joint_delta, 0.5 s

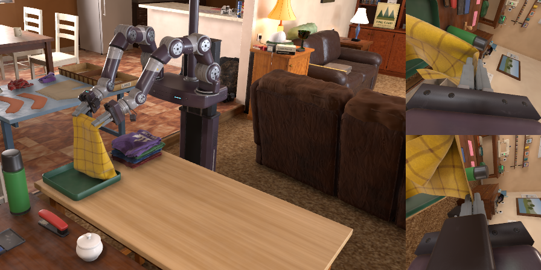R joints -10 28 41 79 1 -36 -86, 665 -80 1080, 91 16 -39, 39 0 92, 6. L joints -13 25 52 67 -1 -31 -84, 668 50 1072, 90 -21 -39, 40 -1 92, 7. Torso joints 794. Base. Camera 1645 1269 1711, -75 -52 -40, -58 81 5

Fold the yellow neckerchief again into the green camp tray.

R504606469404501524501495 L508615455408501527501499 B500500500
